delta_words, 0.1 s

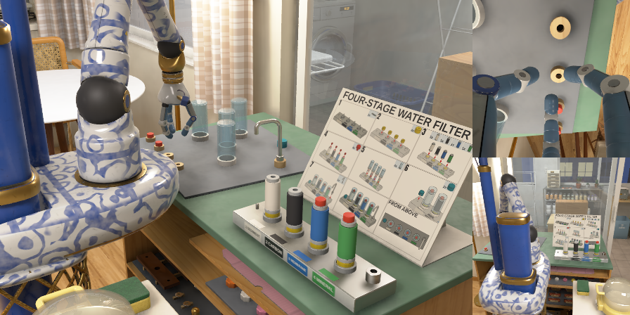R -183 554 1536, 0 100 -1, -100 0 7, 34, tips 0 -24 146, 22 12 146, -22 13 146. Base. Camera 659, 0 38 92, 100 1 0

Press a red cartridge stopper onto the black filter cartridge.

R left 29 down 8 away 46 ccw 7 open 1t500499500i500500500m500500500 B500500500
